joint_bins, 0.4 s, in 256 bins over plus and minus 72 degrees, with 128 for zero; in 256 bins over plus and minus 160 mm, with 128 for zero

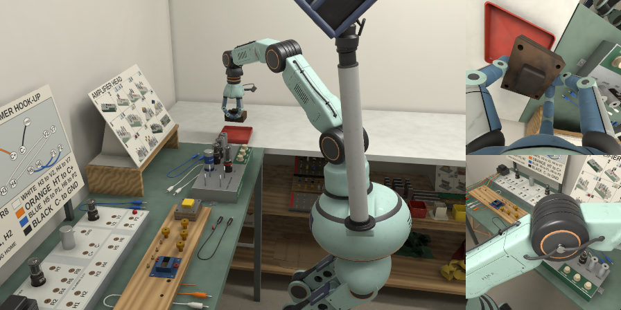R joints 41 39 63 7 73 -133, 461 -393 992, 0 2 -100, 0 100 2, 50, tips 0 -62 146, 10 16 141, -5 17 140. Torso joints 241. Base. Camera -87 1375 1668, 27 -86 -42, -96 -29 -1

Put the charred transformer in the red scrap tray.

131 141 119 129 124 116 62 128 128 128 128 128 128 128 128 128 128 128 128 128
